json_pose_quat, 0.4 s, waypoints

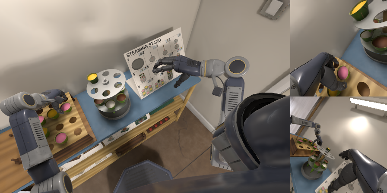R 410 -230 313, 35 45 -82, 50 65 57, 96, tips 15 -12 123, 21 106 124, 4 106 125, -13 107 122, -28 104 102. L 549 248 146, 0 0 -100, -98 22 0, 45, tips 15 -6 125, 15 -87 126, 6 -44 74, -10 -40 66, -21 -39 59. Base. Camera 99 -24 735, 51 -19 -84, -34 -94 0
{"right": {"position": [0.410, -0.230, 0.313], "rotation": [0.097, 0.308, 0.903, 0.284], "gripper": 0.096, "thumb": [0.015, -0.012, 0.123], "index": [0.021, 0.106, 0.124], "middle": [0.004, 0.106, 0.125], "ring": [-0.013, 0.107, 0.122], "little": [-0.028, 0.104, 0.102]}, "left": {"position": [0.549, 0.248, 0.146], "rotation": [0.002, -0.625, 0.780, 0.000], "gripper": 0.045, "thumb": [0.015, -0.006, 0.125], "index": [0.015, -0.087, 0.126], "middle": [0.006, -0.044, 0.074], "ring": [-0.010, -0.040, 0.066], "little": [-0.021, -0.039, 0.059]}, "base": [0.000, 0.000, 0.000]}

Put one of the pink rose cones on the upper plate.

{"left": {"position": [0.549, 0.248, 0.131], "gripper": 0.039, "thumb": [0.015, -0.010, 0.125], "index": [0.015, -0.083, 0.126]}}
